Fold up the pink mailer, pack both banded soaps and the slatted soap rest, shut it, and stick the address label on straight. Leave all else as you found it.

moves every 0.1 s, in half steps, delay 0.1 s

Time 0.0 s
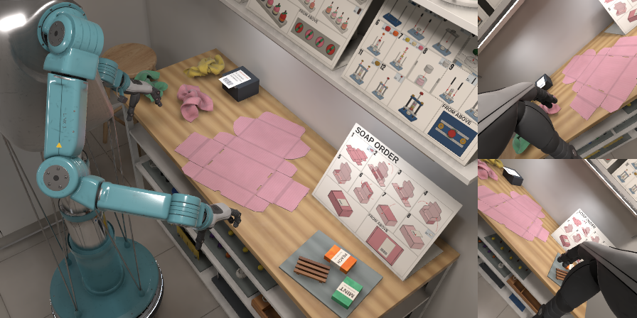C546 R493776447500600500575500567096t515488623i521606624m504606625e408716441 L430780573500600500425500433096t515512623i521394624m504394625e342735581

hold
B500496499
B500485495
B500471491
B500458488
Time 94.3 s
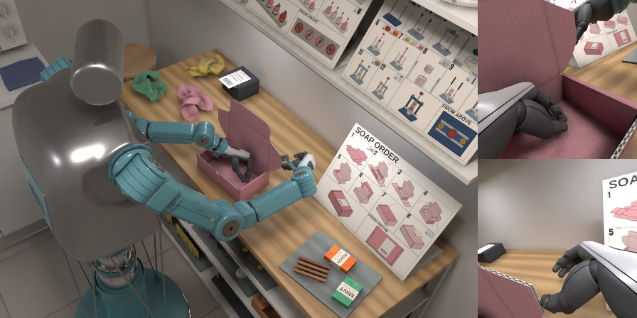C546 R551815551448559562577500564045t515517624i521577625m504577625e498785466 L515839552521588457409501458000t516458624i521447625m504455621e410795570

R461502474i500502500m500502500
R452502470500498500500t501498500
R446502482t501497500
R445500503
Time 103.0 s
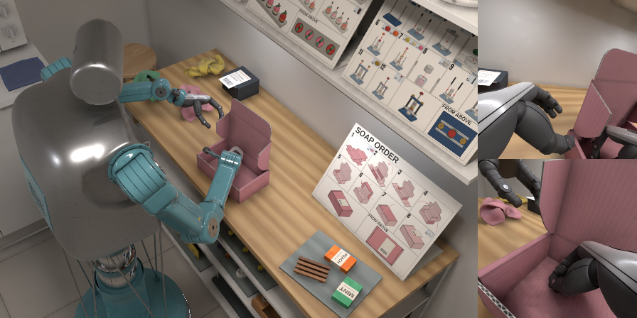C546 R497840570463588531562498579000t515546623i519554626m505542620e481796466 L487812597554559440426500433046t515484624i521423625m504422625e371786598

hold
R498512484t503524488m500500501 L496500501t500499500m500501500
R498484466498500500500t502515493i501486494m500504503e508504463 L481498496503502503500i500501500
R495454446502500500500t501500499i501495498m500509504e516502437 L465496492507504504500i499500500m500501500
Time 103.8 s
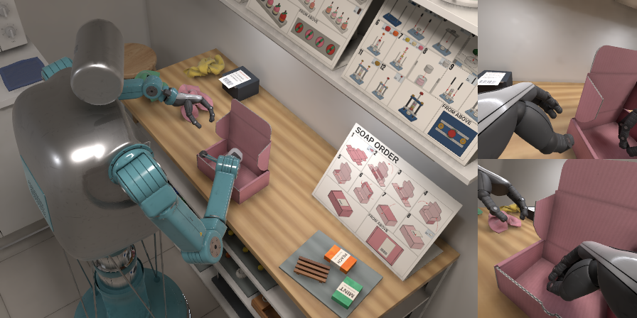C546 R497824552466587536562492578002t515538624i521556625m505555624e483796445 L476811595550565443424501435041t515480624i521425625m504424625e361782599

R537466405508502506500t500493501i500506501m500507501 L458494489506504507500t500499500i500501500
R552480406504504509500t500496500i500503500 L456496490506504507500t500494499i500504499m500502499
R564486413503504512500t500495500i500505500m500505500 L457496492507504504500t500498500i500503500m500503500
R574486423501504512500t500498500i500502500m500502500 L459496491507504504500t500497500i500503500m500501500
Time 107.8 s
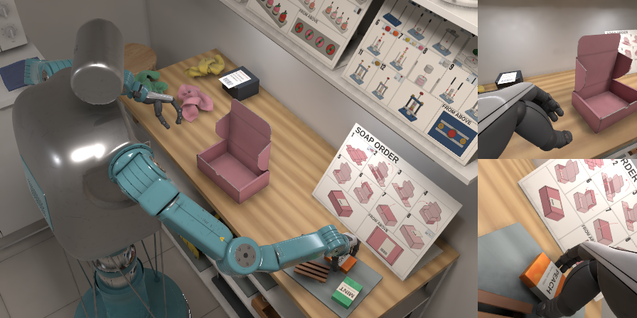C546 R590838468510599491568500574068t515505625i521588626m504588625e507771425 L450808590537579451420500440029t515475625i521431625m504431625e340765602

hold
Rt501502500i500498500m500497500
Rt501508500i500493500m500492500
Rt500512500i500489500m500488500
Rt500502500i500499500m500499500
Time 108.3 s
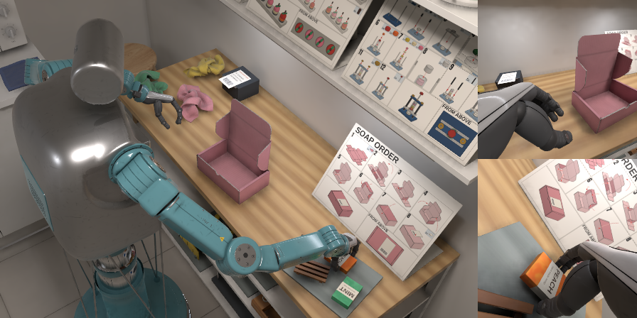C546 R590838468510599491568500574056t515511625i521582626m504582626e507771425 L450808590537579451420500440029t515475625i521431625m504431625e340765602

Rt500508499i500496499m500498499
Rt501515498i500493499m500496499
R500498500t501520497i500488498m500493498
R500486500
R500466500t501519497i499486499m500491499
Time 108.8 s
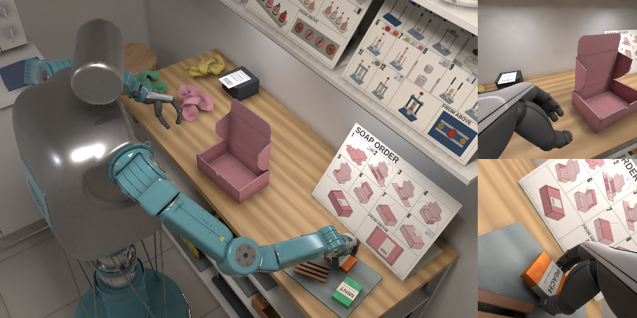C546 R590837467510599491568500574051t515515624i521581625m504581625e507771425 L450808590537579451420500440029t515475625i521431625m504431625e340765602

R500432500t501520497
R493408504
R468414522504500499500i500487498
R442438541506500499500
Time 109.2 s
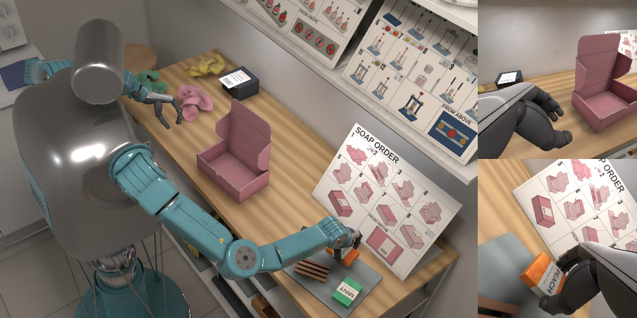C546 R589822468511599491568499573051t515514624i521580626m504580625e506765417 L450808590537579451420500440029t515475625i521431625m504431625e340765602

R421466556508502498500
R412488562510502498500t501519497i500489498
R408498563509502496500
R409500565509502496500t501518497m500493498
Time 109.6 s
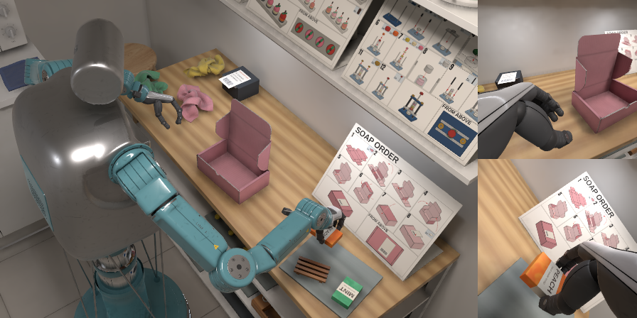C546 R572816480513599496569494572051t515514624i521579625m504580625e501766409 L450808590537579450420500440029t515475625i521431625m504431625e340765602

R409500565510502498500i499489499
R409500565512502497500
R408500563510502498500t501519497
R408500563510500498500e474544519
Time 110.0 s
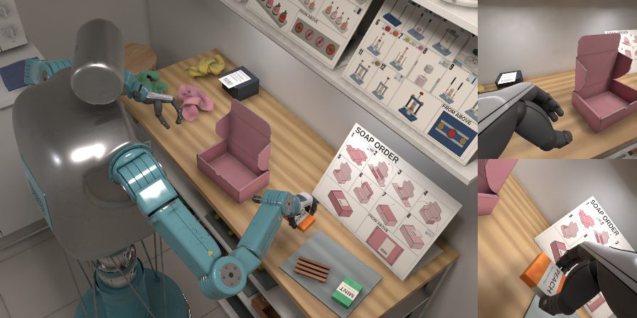C546 R552816494516599503570486570051t515514624i521580625m504580625e495774410 L450808590537579451420500440029t515475625i521431625m504431625e340765602

R410500564509500496500e473548525
R410500564509502496500e467554535
R409500565510502498500
R409500565508502498500
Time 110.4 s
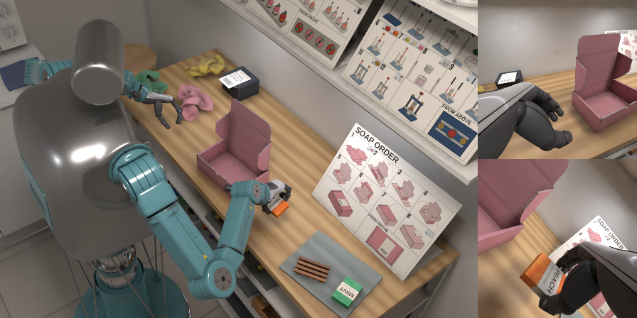C546 R533816508519598510570479568051t515514624i521580625m504580625e488785417 L450808590537579451420500440029t515475625i521431625m504431625e340765602

R411500566505502497500
R414500570505502497500
R418500577
R423502582498502500500
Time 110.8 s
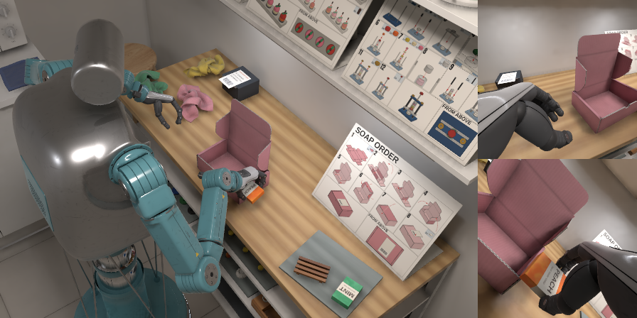C546 R514816523521597514571475566051t515514624i521580625m504580625e478797432 L450808590537579451420500440029t515475625i521431625m504431625e340765602

R428502587496502501500e469530602
R433500590494502501500
R446500595493502504500
R463502603489502507500
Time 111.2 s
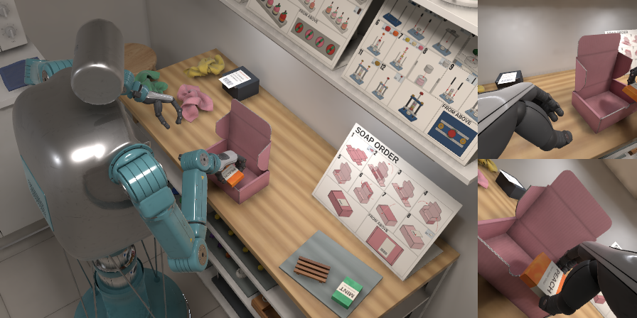C546 R499817541521597510572478566051t515514624i521580625m504580625e471801455 L450808590537579451420500440029t515475625i521431625m504431625e340765602

R481504609485502508500e498480628
R494504606484502510500e522462620
R501502566489500507500e526468574
R503500522e514486523
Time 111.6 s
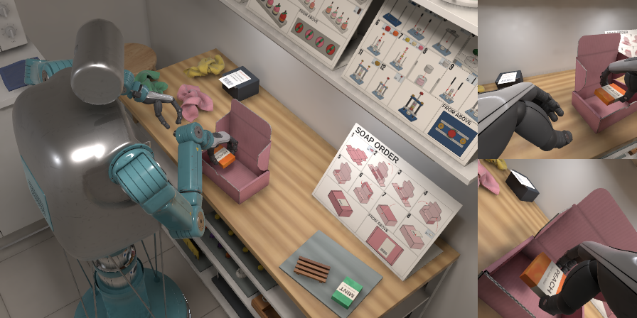C546 R495818563516599499574489566051t515514624i521580625m504580625e473796478 L450808590537579451420500440029t515475625i521431625m504431625e340765602

R502500500
Rt500519497m500493499
R502506500
R505536505493500506500e519492504
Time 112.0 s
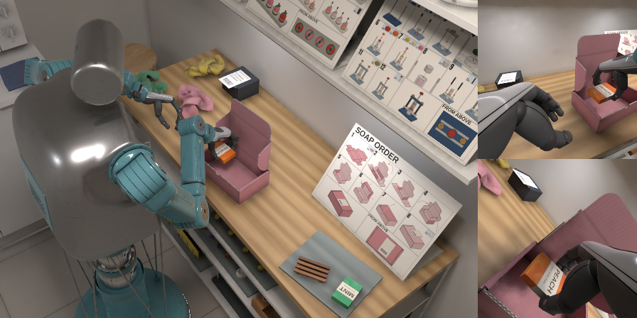C546 R496818564515599499574489567051t515514624i521580625m504580625e473795478 L450808589537579451420500440029t515475625i521431625m504431625e340765602

R510570508488502509500e521488509
R512586507487502507500e518488508
R507584504491500506500e515490505
R504560501e509496502
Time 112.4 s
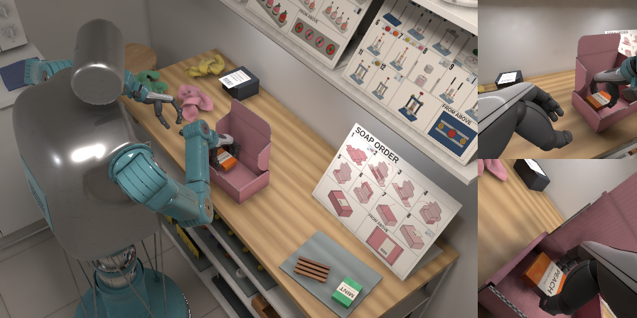C546 R497832565510599491575498566051t515514624i521580625m504580625e477793480 L450808590537579451420500440029t515475625i521431625m504431625e340765602

R502532500t500514498i500492499m500495499
Rt500505500i500497500m500498500
R500502500t500499500i500501500m500501500
Rt500499500i500501500m500501500
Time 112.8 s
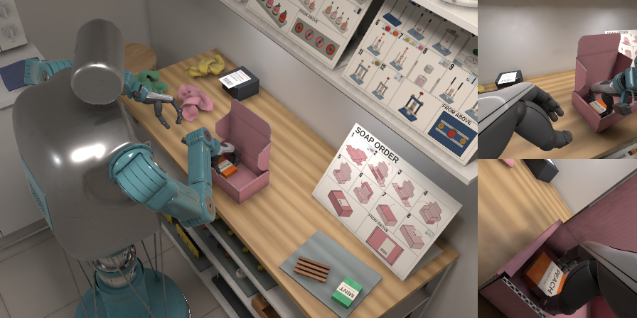C546 R498839565509599490575500567052t514513624i521580626m504580625e477793480 L450808590537579451420500440029t515475625i521431625m504431625e340765602

Rt500498500i500502500m500502500
Rt500498500i500502500m500503500
Rt500494500i500506500m500506500
Ri500505500m500504500
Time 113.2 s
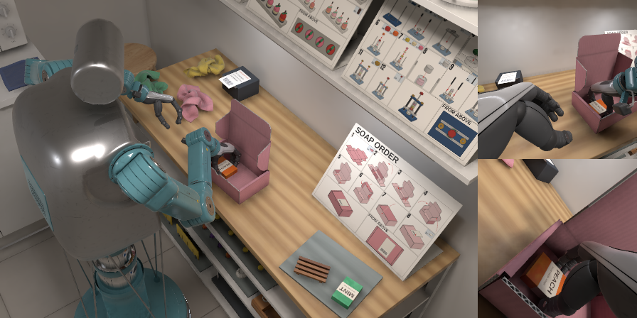C546 R498839565509599490575500567059t514510624i521583626m504584625e477793480 L450808590537579451420500440029t515475625i521431625m504431625e340765602

Rt501496500
Rt501499500
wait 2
R495454495505500497500
R491410488511500493500
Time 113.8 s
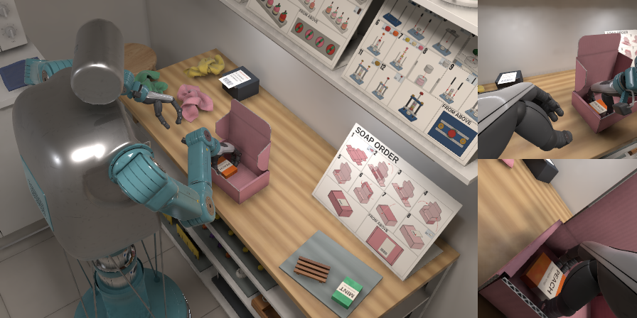C546 R497838565510599490575499567065t515506624i521587626m504586625e478793479 L450808590537579451420500440029t515475625i521431625m504431625e340765602

R490400467516500490500
R491416445518498488500e519512442
R495446417516498488500
R505476398516498490500
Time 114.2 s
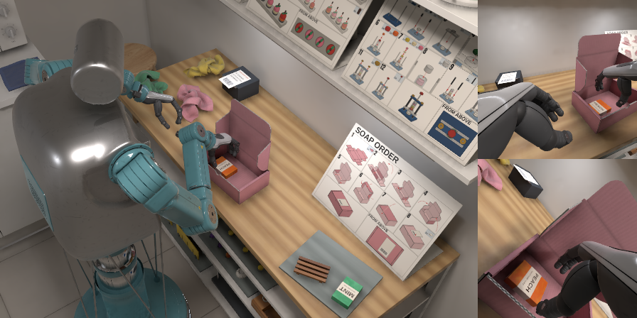C546 R496818557517598503573485566065t515507624i521587626m504586625e481796466 L450808590537579450420500440029t515475625i521431625m504431625e340765602

R526494393513498495500
R546498399509498496500e530486376
R560500408505498497500
R568500412504498499500
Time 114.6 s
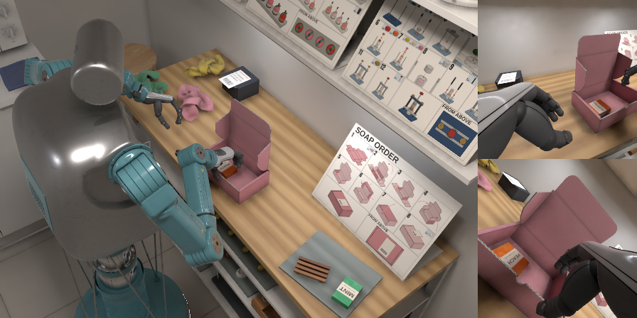C546 R503816535522597512571476566065t515507624i521587626m504586625e487794440 L450808589537579450420500440029t515475625i521431625m504431625e340765602

R570500414502504501500
R572500415502512501500m500501500
R571502419503522503500e514458431
R568502424501530506500e510464448
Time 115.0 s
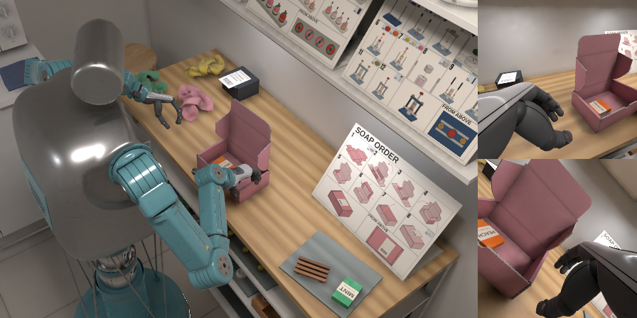C546 R518816517522597513575475561065t515507624i521587626m504587625e491785421 L450808589537579450420500440029t515475625i521431625m504431625e340765602

R565502429500536508500e506474464
R564502431500538508500
R564502431499538506500
R564502431499538506500
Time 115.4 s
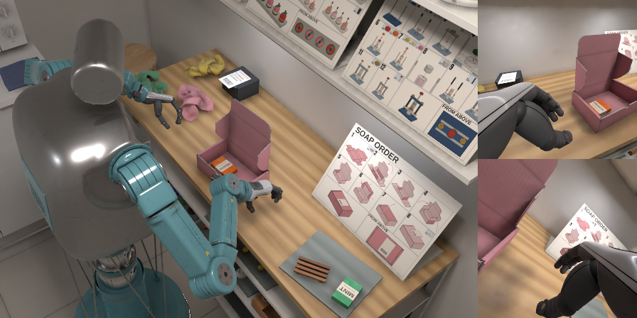C546 R532817502519598509589479540066t515506624i521587626m504587625e492780414 L450808590537579451420500440029t515475625i521431625m504431625e340765602

R562502434501538506500
R562504432500538508500t500499500i500501500
R562504432500538508500e509484487
R564502431499538506500e510484491
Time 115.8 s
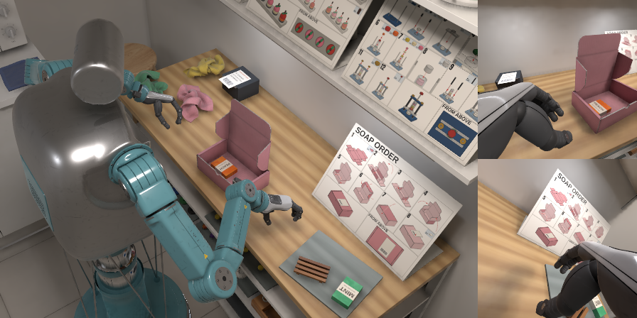C546 R545818487515599505598485513066t515506624i521587626m504587625e492777411 L450808590537579451420500440029t515475625i521431625m504431625e340765602

R564500433501538506500e509488496
R562502432501538506500m500501500e508490500
R562502432499538506500
R564502431499538506500
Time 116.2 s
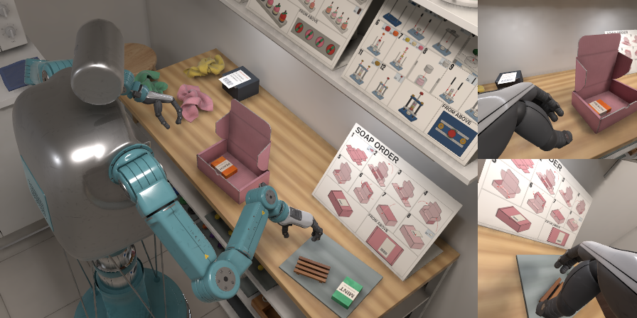C546 R558818473511599502598490485067t515506624i521588626m504588625e494774410 L450808590537579451420500440029t515475625i521431625m504431625e340765602

R564502433500538508500
R562502434500536508500i500501500
R562502432499536506500
R564502431501538506500
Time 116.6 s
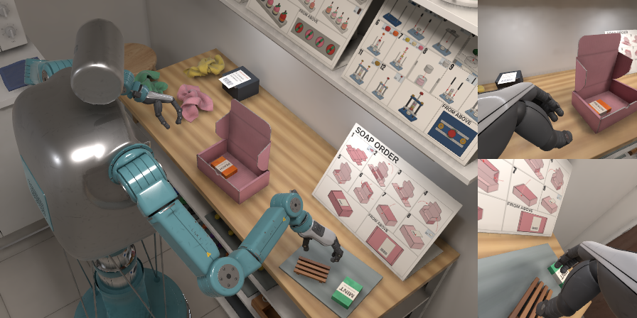C546 R572819458505600500591496459067t515506624i521588626m504588625e498774414 L450808590537579451420500440029t515475625i521431625m504431625e340765602

R564502431501538506500
R559502437499534506500
R536502461499522502500
hold
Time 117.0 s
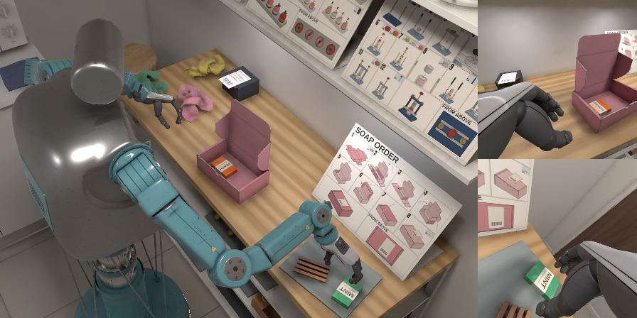C546 R584819444499600501577501437068t515506624i521588626m504588625e503773420 L450808590537579451420500440029t515475625i521431625m504431625e340765602

hold
hold
R512530491
R522562480500498500500e503506514
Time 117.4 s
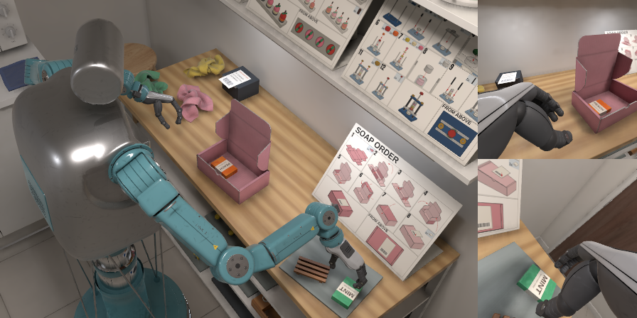C546 R585820444500600500576500436068t515506624i521588626m504588625e503773421 L450808590537579451420500440029t515475625i521431625m504431625e340765602

R521580483e503510520
R512576491500498500500
R503556497
R502530500
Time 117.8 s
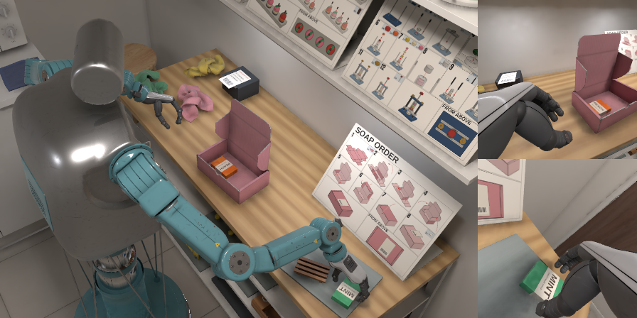C546 R589835441499600500577501436068t515506624i521588626m504588625e504776426 L450808590537579451420500440029t515475625i521431625m504431625e340765602

R500512500
hold
R500502500
Rt500503500i500498500m500497500
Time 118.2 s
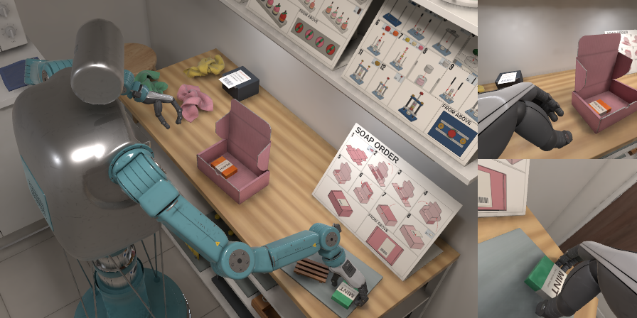C546 R589838440500600500577500436068t515506624i521588626m504588625e503776426 L450808590537579451420500440029t515475625i521431625m504431625e340765602

Rt500508500i500492500m500492500
Rt500511500i500489500m500489500
Rt500501500i500500499m501500500
Rt500505500i500498500m501498500
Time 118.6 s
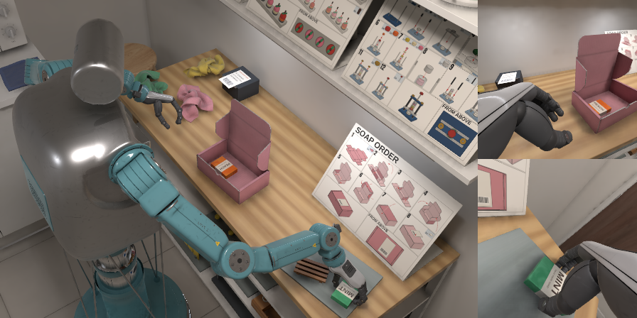C546 R589838440500600500577500437054t515512625i521581626m504581626e503776426 L450808590537579451420500440029t515475625i521431625m504431625e340765602

Rt501513499i500494500m500497499
Rt501521497i500487499m500492498
hold
R500498500t501520496i500486498m500491498
